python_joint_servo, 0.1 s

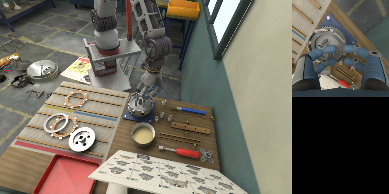R joints -8 31 105 -9 43 -83, 834 53 99, 3 -11 -99, -13 99 -11, 16, tips 19 -16 131, 18 16 131, -18 16 131, -18 -17 131. Torso joints 391. Camera 1223 -175 626, -56 31 -77, 43 90 5
arm.servo_j([-0.147, 0.545, 1.834, -0.160, 0.753, -1.440])
arm.gripper.move(0.016)
arm.move_thumb(0.019, -0.016, 0.131)
arm.move_index(0.018, 0.016, 0.131)
arm.move_middle(-0.018, 0.016, 0.131)
arm.move_ring(-0.018, -0.017, 0.131)
torso.move(0.391)

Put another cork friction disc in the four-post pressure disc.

arm.servo_j([-0.143, 0.534, 1.837, -0.158, 0.762, -1.429])
arm.gripper.move(0.017)
arm.move_thumb(0.019, -0.018, 0.131)
arm.move_index(0.018, 0.018, 0.131)
arm.move_middle(-0.018, 0.018, 0.131)
arm.move_ring(-0.018, -0.018, 0.131)
